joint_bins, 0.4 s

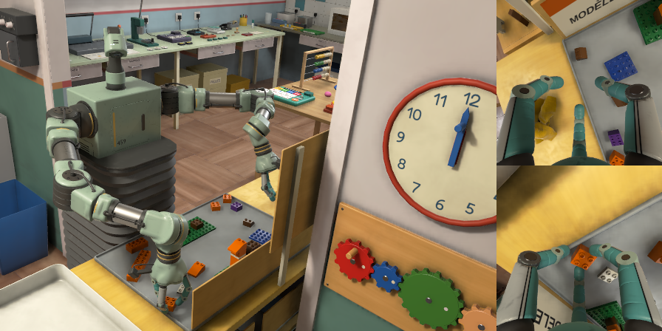R joints 84 32 -93 60 -122 98 59, 626 -282 829, 0 0 -100, -48 88 0, 36, tips 0 -25 146, 23 13 147, -23 13 147. L joints 93 51 -94 112 -143 92 -46, 571 266 934, 47 5 -88, 11 -99 1, 56, tips 0 36 146, 31 -18 146, -31 -18 147. Torso joints 320. Base. Camera 1359 -930 1723, -55 71 -44, 76 64 8

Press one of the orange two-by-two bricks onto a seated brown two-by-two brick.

128 128 128 127 128 128 128 19 128 140 122 111 118 118 145 119 118 128 128 128 128 128 128 128 100 128 128 128 128 128 128 128 128 128 128 128 128 128
